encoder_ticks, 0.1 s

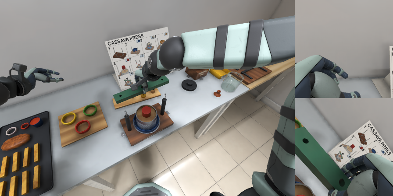R joints 144 16 54 109 41 -8 -17, 496 -17 229, -1 0 -100, 91 41 -1, 31, tips 13 17 104, 17 61 105, 3 61 105, -11 61 102. L joints 144 81 51 116 41 12 -2, 551 314 270, 49 -66 -57, -81 -59 -1, 20, tips 13 -17 105, 13 -62 106, 6 -36 62, -8 -34 55. Torso joints 757. Base. Head -5 50. Camera 132 -4 605, 63 -6 -77, -9 -100 0
3683,2225,2659,3291,2514,1960,1850,31,13,17,104,17,61,105,3,61,105,-11,61,102,3682,2964,2633,3372,2518,2182,2028,20,13,-17,105,13,-62,106,6,-36,62,-8,-34,55,757,0,0,2048,1988,2619

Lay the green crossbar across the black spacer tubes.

3701,2255,2656,3365,2519,1990,1877,16,12,36,99,17,50,103,3,55,104,-10,59,102,3682,2965,2633,3371,2517,2181,2027,20,13,-17,104,13,-62,106,6,-36,61,-8,-34,55,757,0,0,2048,1989,2619
